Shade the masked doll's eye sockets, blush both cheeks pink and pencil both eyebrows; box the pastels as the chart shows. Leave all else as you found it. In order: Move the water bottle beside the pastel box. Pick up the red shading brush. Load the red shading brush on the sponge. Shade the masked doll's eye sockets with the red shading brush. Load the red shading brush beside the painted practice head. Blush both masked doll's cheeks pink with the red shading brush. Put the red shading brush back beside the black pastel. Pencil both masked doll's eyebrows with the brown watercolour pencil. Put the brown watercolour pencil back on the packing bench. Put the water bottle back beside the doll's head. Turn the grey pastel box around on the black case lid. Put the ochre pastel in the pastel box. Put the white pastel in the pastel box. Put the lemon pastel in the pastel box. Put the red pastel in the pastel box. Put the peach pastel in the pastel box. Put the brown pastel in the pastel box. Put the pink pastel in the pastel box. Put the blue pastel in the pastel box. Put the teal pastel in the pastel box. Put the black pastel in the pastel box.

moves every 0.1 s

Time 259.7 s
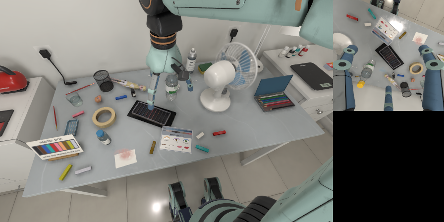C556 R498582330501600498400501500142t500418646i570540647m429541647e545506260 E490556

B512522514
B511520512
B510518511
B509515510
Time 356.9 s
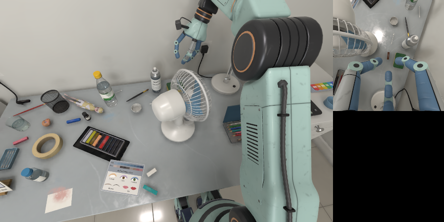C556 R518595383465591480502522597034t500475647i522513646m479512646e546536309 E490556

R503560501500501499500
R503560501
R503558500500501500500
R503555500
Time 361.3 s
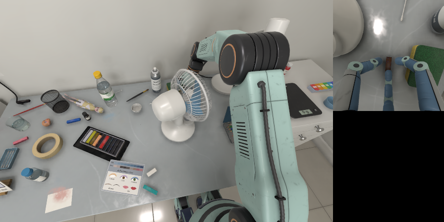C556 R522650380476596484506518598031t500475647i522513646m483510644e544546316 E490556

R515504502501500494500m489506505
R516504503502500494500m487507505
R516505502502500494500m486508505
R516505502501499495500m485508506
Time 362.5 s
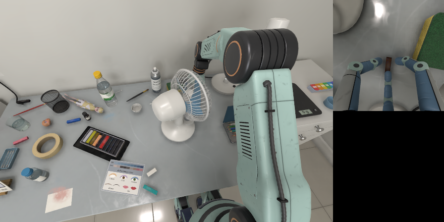C556 R535650382491599490508511599034t500475647i522513646m478511646e545544315 E490556

R500486501m480513504
R501475504
R500466508i501501500m503499499
R500464510m513493497
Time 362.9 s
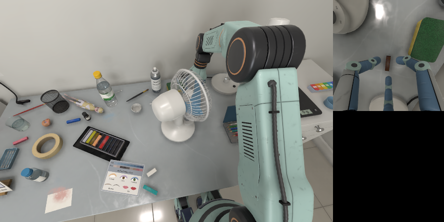C556 R535640384491599489507512599052t500471647i525514646m461523650e545541312 E490556

R500464512m514492497
R503466512500499500500
R506468510501497500500
R511472505503490499500m502499499
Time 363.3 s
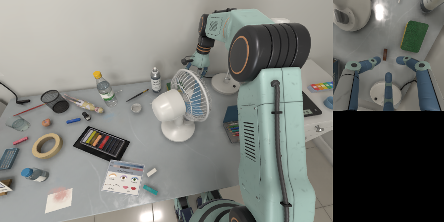C556 R537625388491599489506511599042t500471647i525514646m474515647e546540312 E490556

R518477501506480497500
R520486498507474496500
R518493497507473496500
R510507497505481497500
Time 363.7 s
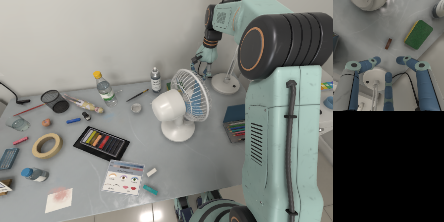C556 R545618388499600497472502596041t500471647i525514646m475515646e548533306 E490556

R500523498503491498500
R492533500
R489535500500500500500
R490531500
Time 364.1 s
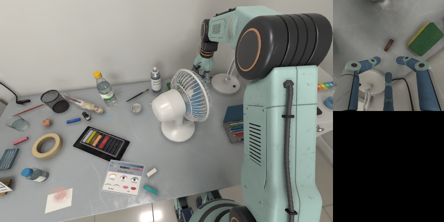C556 R543630388500600499465501593041t500471647i525514646m475515646e546535308 E490556

R492525500
R495516500
hold
hold
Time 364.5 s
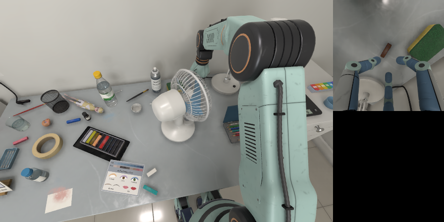C556 R540638388500600499465501594041t500471647i525514646m475514646e545538310 E490556

hold
hold
hold
R501511498499501500500
R502522496498501499500
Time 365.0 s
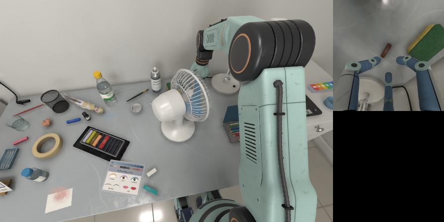C556 R541639388500600499465501594041t500471647i525514646m475514646e545539311 E490556

R503528496498501499500
R502527497498501499500
R502524498
R501519499
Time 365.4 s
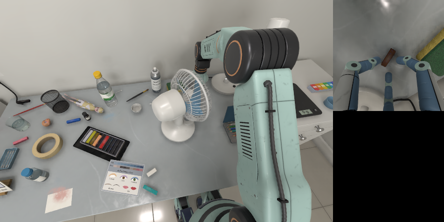C556 R542651386502600496466504594041t500471647i525514646m475514646e545544314 E490556

R500510499
hold
hold
Rt500512500i491495501m509494501
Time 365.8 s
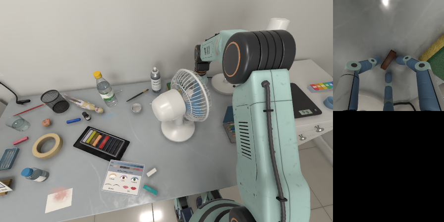C556 R542653386502600497466504594041t500471647i525514646m475514646e545545315 E490556

hold
Rt500503499i495497500m505497500
Rt500505498i494496497m506497497
Rt500508497i490495496m510495496
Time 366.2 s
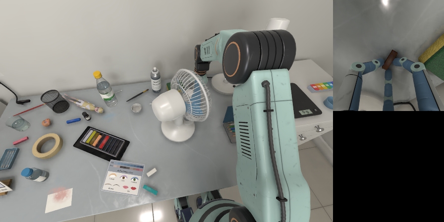C556 R542653386501600497466504594023t500480646i517510646m483509646e545544315 E490556

hold
Ri495496498m506496498
Rt500507497m503495498
Ri500495499m500495499
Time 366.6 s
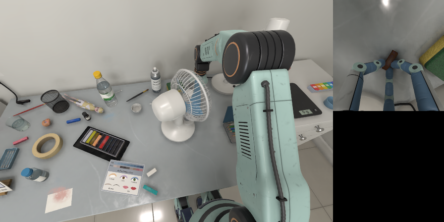C556 R542653386502600496466504594014t500483646i511509644m489509645e545545315 E490556

hold
hold
R500489501
R500477502499500500500
R500469506i501495499m499494499
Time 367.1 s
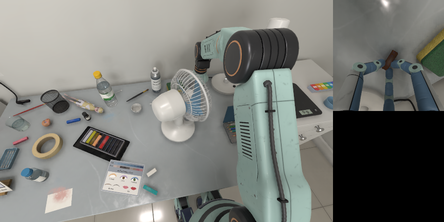C556 R542650386502600496466504594014t500483646i511508644m489509645e545543314 E490556

R500465510
R500463512
R500463512t500506497i497497498m503497498
R498464509
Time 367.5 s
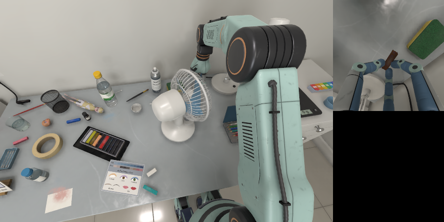C556 R541633391502600495466505594014t500483646i511508644m489508645e545541312 E490556

R495462505500499500500
R489458497500497500500
R482452490500496500500
R477449485500495500500
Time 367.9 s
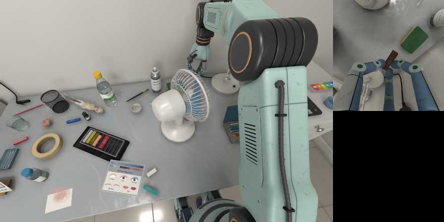C556 R537614390502600496463505593014t500483646i511509644m489509644e544536308 E490556

R475448483500495501500
R471450483500494501500
R466457483500493500500
R455471485500492500500
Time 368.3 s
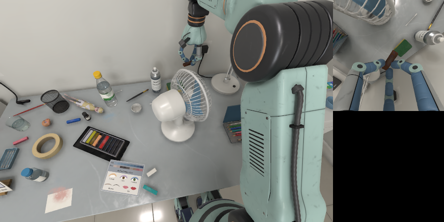C556 R524593383502600497455504589014t500483646i511509644m489509644e540528300 E490556

R446486487500491501500
R441495489500490501500
R442499488500489501500
R442501485500489501500
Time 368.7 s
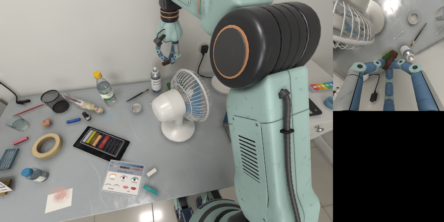C556 R500589377501600497442503581014t500483646i510509644m489509644e531529298 E490556

R443501480500489501500
R446500475500490501500
R448500468500489501500
R454500462500489501500
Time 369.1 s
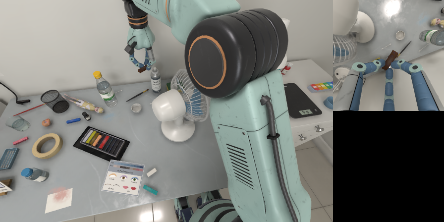C556 R476589367501600498430502571014t500483646i510509644m489509644e521529295 E490556

R459499456500490501500
R464499451500491501500
R467499449500491501500
R469499447500490501500
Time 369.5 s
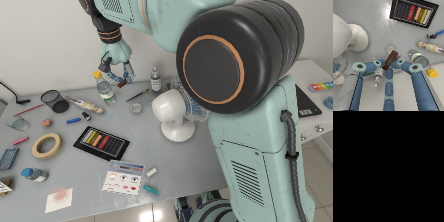C556 R460589347501600499420501560014t500483646i510509644m489509644e518523284 E490556

R470502448500490501500
R470511452500491501500
R470523458499492500500
R474537468499493500500
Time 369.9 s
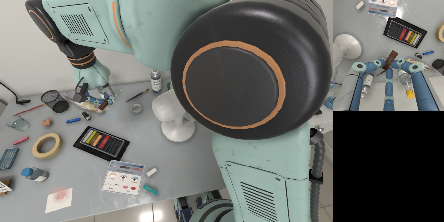C556 R446594326501600499412501548014t500483646i510509644m489509644e516519277 E490556

R477548478500495501500
R479555483500495501500
R480554485500495501500
R482550486500496501500
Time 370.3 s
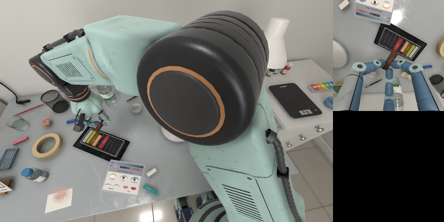C556 R437616317500600499409501541014t500483646i510509644m489509644e507524278 E490556

R484544487500497500500
R488532491500497500500
R492521494
R496510497500499501500
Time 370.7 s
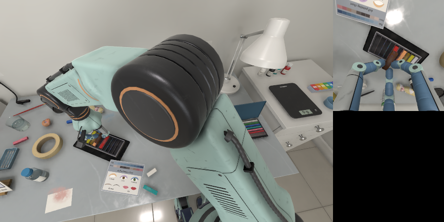C556 R431631313501600499407501538014t500483646i510509644m489509644e500530279 E490556

R499503499
hold
hold
hold
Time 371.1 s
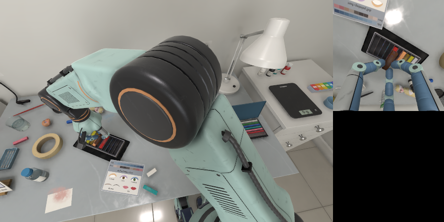C556 R431632313500600499407500537014t500483646i510509644m489509644e500530279 E490556

R503502499504499502500
R506506497508499504500
R510509495512498506500
R513513495516498507500
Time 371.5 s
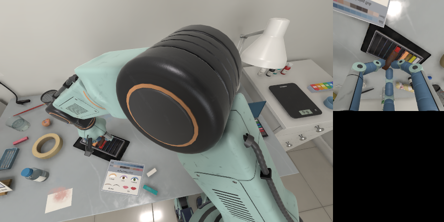C556 R433635312495599510407491535014t500483646i510509644m489509644e504526276 E490556

R514514494519497508500
R513514493520497508500
R511513494517497507500
R507511496513498505500
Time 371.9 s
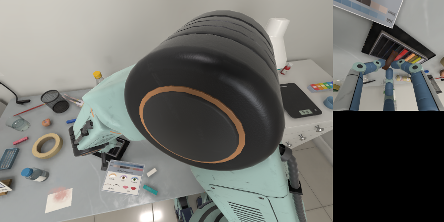C556 R439641310482591538408471525014t500483646i510509644m489509644e507521272 E490556

R504511497508499503500
R502512498503499502500
R501511500
R501509501
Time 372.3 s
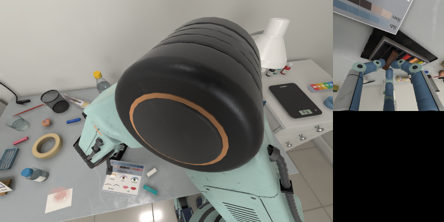C556 R439646309479588542408468523014t500483646i510509644m489509644e505522271 E490556

R503506500
R505502499500501499500
R503500500499502496500
R500499501498503493500
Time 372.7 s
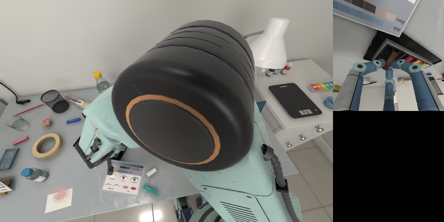C556 R441647309483590541407471525014t500483646i510509644m489509644e504523272 E490556

R498500501495504489500
R497501502493505487500
R496504503490505487500
R496506503489505488500
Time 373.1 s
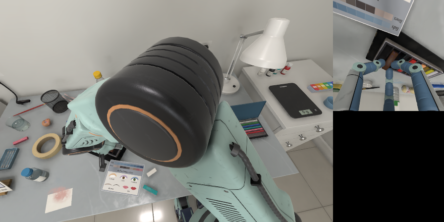C556 R440648310503595531406492534014t500483646i510509644m489509644e499528273 E490556

R498504501493503493500
R499501500
hold
R500500500500500500500
hold
Rt500506498i498496499
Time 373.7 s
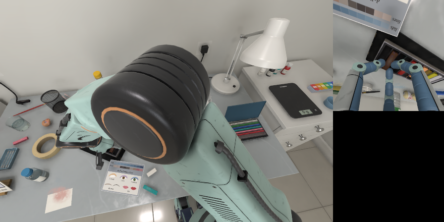C556 R440649310508596526407498535014t500483646i510509644m489509644e497531275 E490556

Rt500503499i501498500m499498500
Rt500498500i506500501m495500501
Rt500495500i509502502m492502502
Rt500495500i509503502m492502502
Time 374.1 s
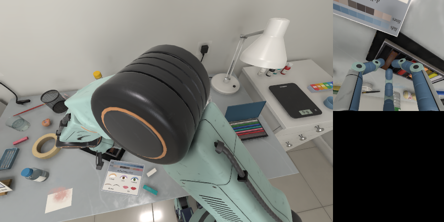C556 R440649310507596526407498535020t500480646i515509645m485509645e497530275 E490556

hold
hold
Ri503501501
hold
hold
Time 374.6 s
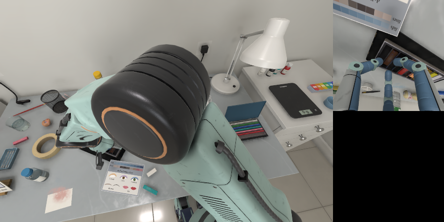C556 R440649310507596526407497535028t500477646i518511646m481511647e497530275 E490556

R502489499i503502502
R506477497
R518469489i500500501
R530465480i499499499
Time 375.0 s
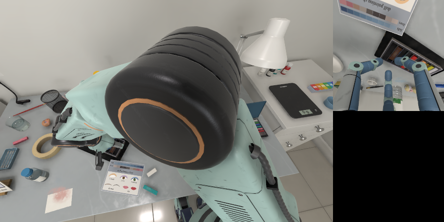C556 R445638306507596527406497535030t500477646i521512648m480511647e503525272 E490556

R538463475
R541462474
R542461473
R541463474
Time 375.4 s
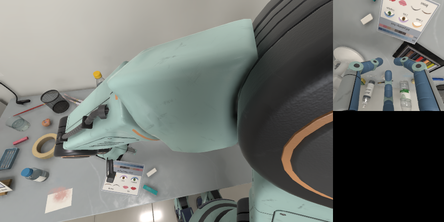C556 R462622295507596527406497535029t500477646i520511646m480511647e523511264 E490556

R538465476
R534469479
R526477483
R517485489
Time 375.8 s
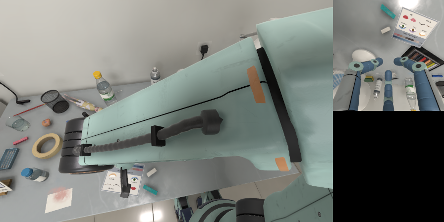C556 R475610287507596527406497535029t500477646i520511646m480511647e542505257 E490556

R508492495
hold
hold
hold
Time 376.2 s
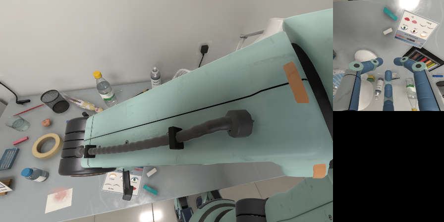C556 R477609286507596526407497535029t500477646i520511646m480511647e545505256 E490556

hold
B500501500
B500503500
B500506500
B500508500
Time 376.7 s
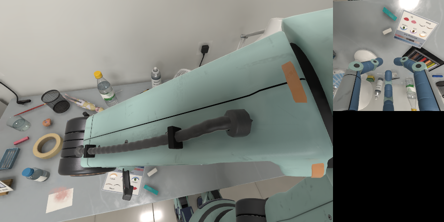C556 R476609286507596526407497535029t500477646i520511646m480511647e545505256 E490556

B500510500
B500512500
B500514500
B500516500
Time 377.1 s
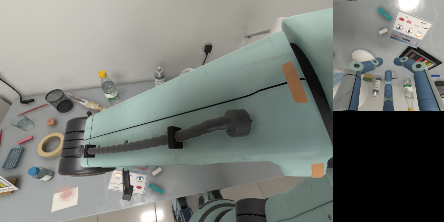C556 R476609286507596526407497535029t500477646i520511646m480511647e545505256 E490556

B499518500
B499520500
B500522500
B500524500
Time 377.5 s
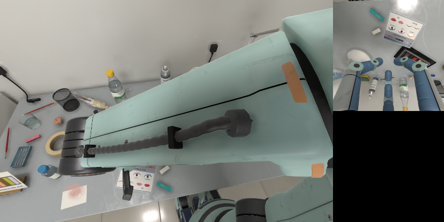C556 R476609286507596526407497535029t500477646i520511646m480511647e545505256 E490556

B500526500
B500527500
B500529500
B500531500
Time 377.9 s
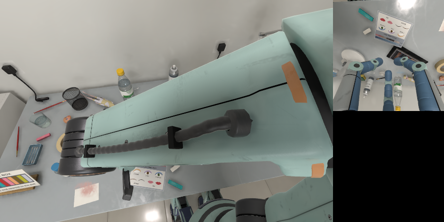C556 R476609286507596526407497535029t500477646i520511646m480511647e545505256 E490556

B499532500
B499533500
B500535500
B500536500
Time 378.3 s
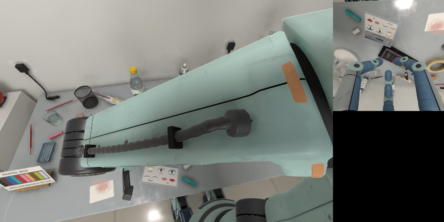C556 R476609286507596526407497535029t500477646i520511646m480511647e545505256 E490556

B500537500
B499537500
B499538501
B499539501
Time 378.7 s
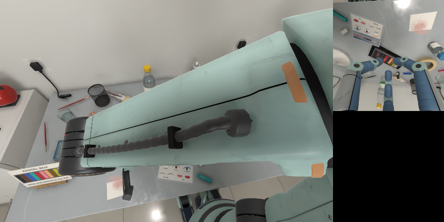C556 R476609286507596526407497535029t500477646i520511646m480511647e545505256 E490556

B500539500
B500540500
B500540500
B500541500
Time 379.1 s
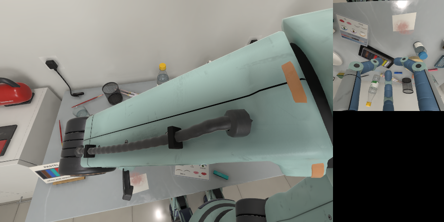C556 R476609286507596526407497535029t500477646i520511646m480511647e545505256 E490556

B499540500
B499540500
B500540500
B500540500
